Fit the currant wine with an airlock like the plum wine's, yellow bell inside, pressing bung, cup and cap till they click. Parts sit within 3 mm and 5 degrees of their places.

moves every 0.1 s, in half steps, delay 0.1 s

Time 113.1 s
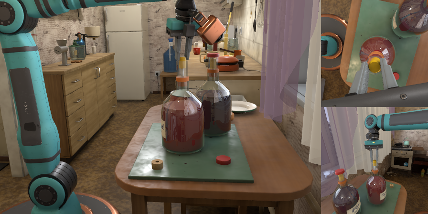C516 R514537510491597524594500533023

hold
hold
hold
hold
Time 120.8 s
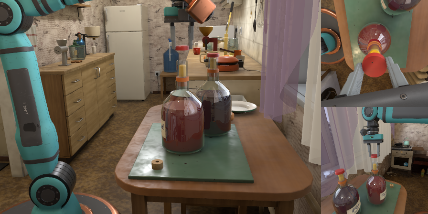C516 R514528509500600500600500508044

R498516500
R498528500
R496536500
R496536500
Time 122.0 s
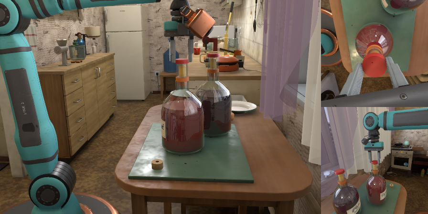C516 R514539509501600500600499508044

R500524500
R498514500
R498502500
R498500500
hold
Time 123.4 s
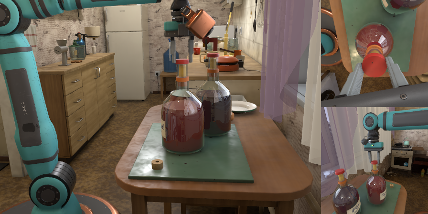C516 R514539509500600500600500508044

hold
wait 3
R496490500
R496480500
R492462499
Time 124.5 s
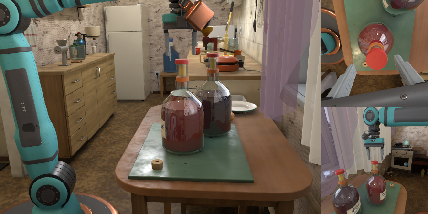C516 R512532509500600500600500508085

R438446497
R446464496
R456476496
R470486498
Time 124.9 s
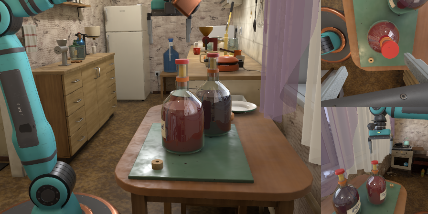C516 R503522508500600500600500508110

R482492499
R490496499
hold
hold
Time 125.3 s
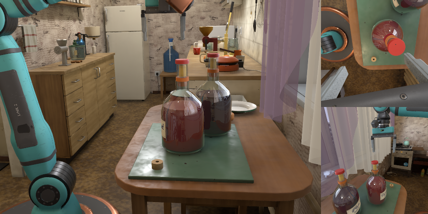C516 R500521508500600500600500508110

hold
hold
hold
hold
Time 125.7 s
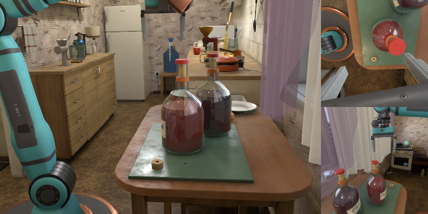C516 R499521508500600500600500508110

hold
hold
hold
hold
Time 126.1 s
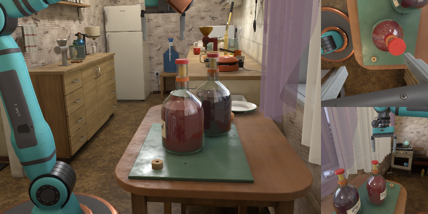C516 R499521508500600500600500508110

done
